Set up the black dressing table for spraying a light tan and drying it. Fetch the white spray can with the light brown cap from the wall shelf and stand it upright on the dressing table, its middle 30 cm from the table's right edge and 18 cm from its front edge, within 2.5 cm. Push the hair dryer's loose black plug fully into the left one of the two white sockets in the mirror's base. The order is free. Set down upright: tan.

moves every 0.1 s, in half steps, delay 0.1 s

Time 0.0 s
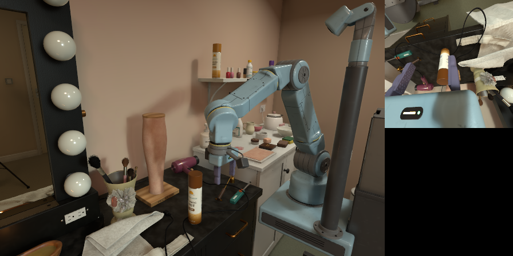C514 R518584401500600500432500427072e583502440

hold
R500496500
R500486500e500486500
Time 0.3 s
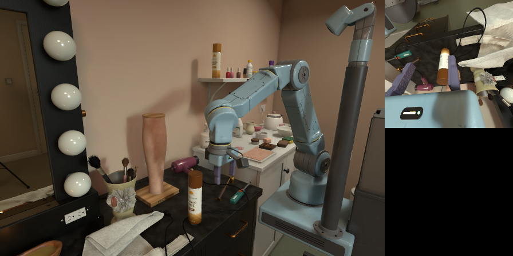C514 R518584401500600500432500427072e583502440

R500472500e500470500
R500460500e500460500
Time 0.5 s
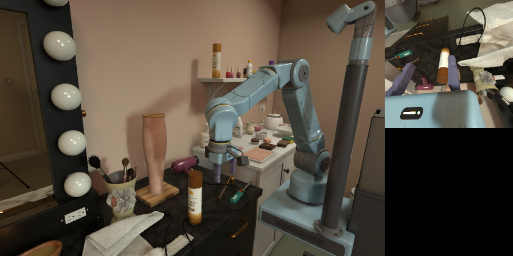C514 R518581401500600500432500427072e583501440

R500452500e501458501
R500448500e501456501
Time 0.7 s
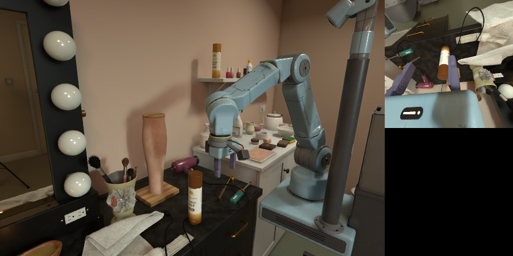C514 R518576401500600500432500427072e583497440

R500454500e501458501
R500458500e500458500
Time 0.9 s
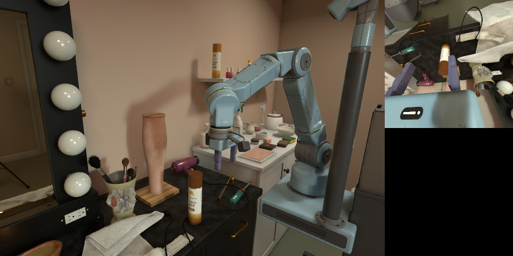C514 R518571400500600500432500427072e584492441

R500460500e500458500
R500462500e499460499
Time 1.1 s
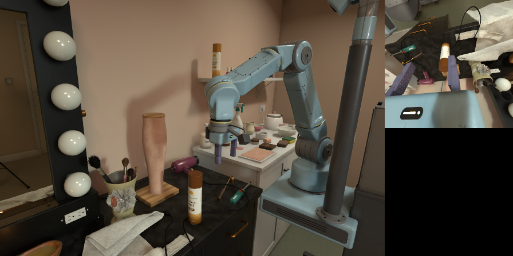C514 R518566401500600500432500427072e584487441

R500460500e500460500
R500460500e500460500
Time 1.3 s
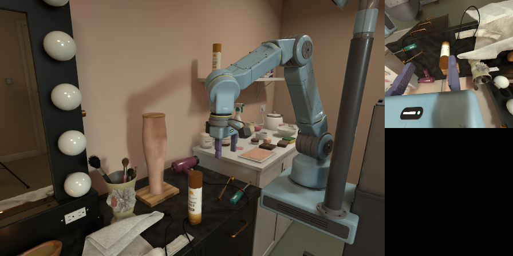C514 R518562400500600500432500427072e584483441

R500460500e500460500
R500462500e499460499
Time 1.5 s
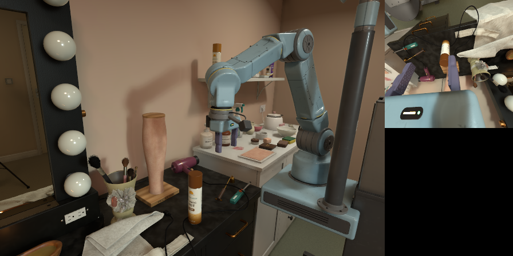C514 R518557401500600500432500427072e584479441

R500464500e499460499
R500474500e496462498
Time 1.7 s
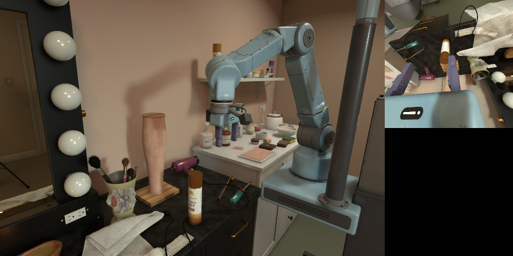C514 R518553401500600500432500427072e584474441

R500488500
R500498500
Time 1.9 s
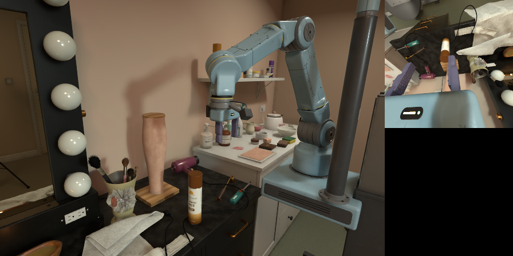C514 R518551400500600500432500427072e583470440

hold
hold
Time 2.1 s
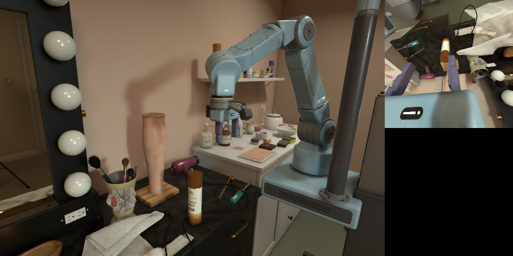C514 R518551400500600500432500427072e583469440

hold
R504494510501496499500
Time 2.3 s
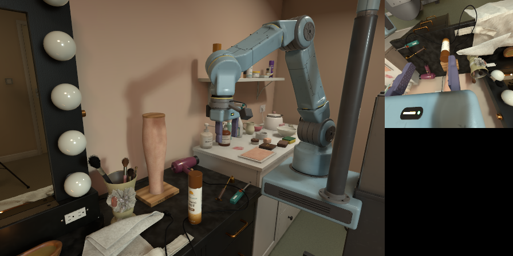C514 R518551401500600500432500427072e583469440

R508488523503492494500
R512480543506484489500
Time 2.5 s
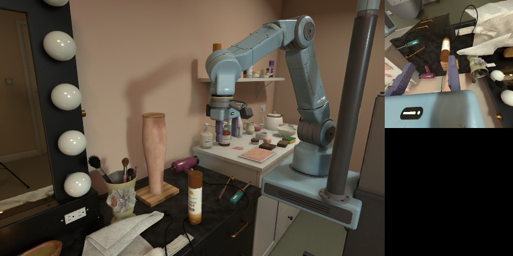C514 R519550402501600501433501426072e583469441

R516472559511478485500
R521466573512474483500
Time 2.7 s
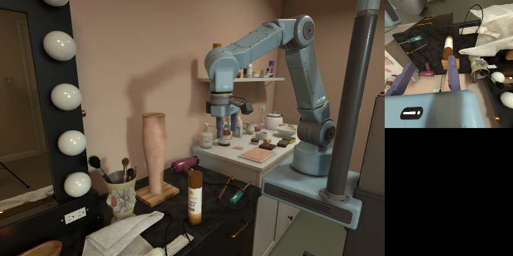C514 R520548407506600504439507421072e584468443

R524462579513472482500
R525462580514472479500
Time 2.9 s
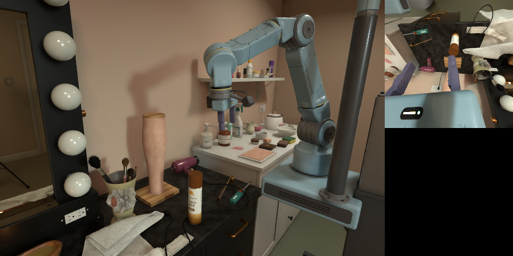C514 R523544415511599509447514416072e585467446

R524462579514472479500
R522462580512470481500
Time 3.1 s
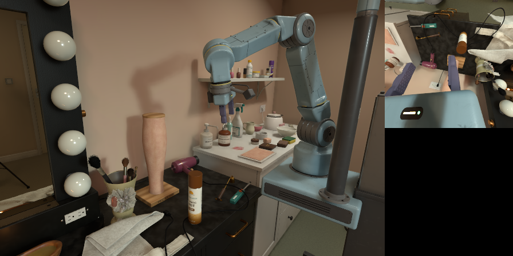C514 R526540424517597515458521412072e587466449

R522460583514470479500
R524460582515470481500
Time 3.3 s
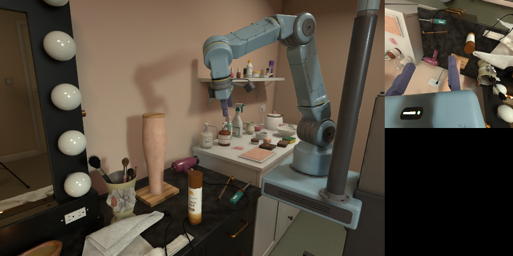C514 R528535433522595522470528409072e589465451

R521460581515470481500
R522460580512472481500
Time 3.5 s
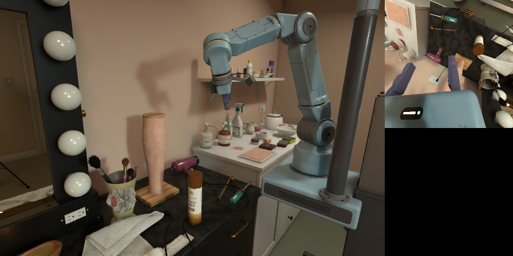C514 R531531442526592529483534408072e591463453

R521460581514472479500
R521462581515470481500
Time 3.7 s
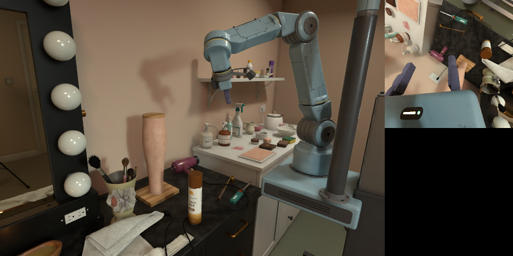C514 R533527451529588536495539408072e593462455

R519462580513470482500
R519462583513470482500
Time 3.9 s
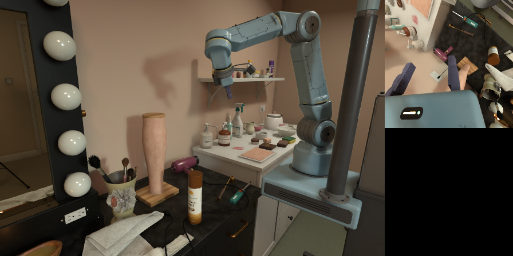C514 R535522459531584544509544411072e596461457

R519462583514472479500
R518464581514472479500
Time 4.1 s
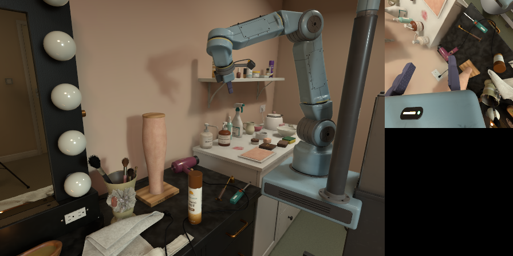C514 R537518468531580551521547414072e599460459

R518462584515470481500
R518462581513470482500
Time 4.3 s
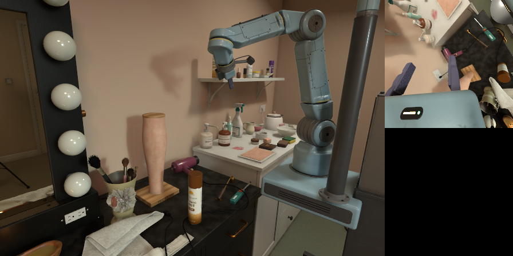C514 R539514477531575559534549420072e602459460

R517462583512470481500
R515464581512472481500
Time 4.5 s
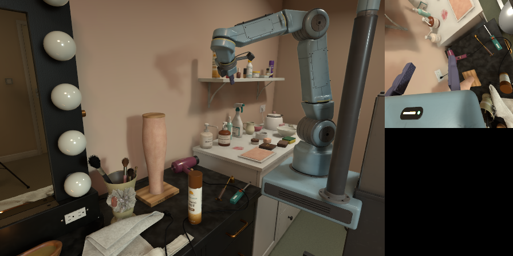C514 R541510487529570565546550426072e605458462

R517464583515472481500
R515464581515470481500
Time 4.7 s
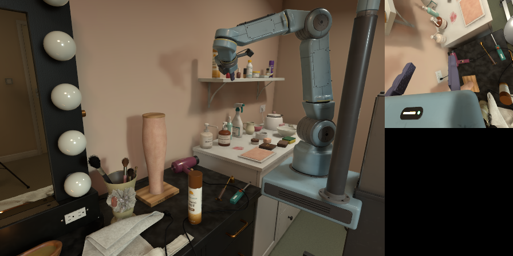C514 R543506496527565571557549434072e609458463

R515464584515470481500
R515464584513470482500
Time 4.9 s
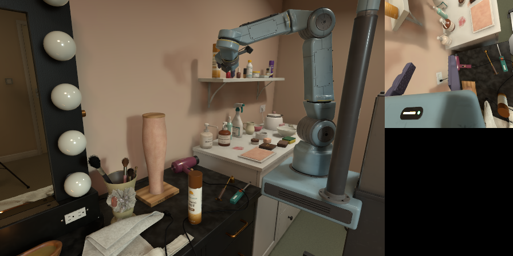C514 R545502505523558578568547444072e612457465

R514466583513470482500
R512466581512470481500
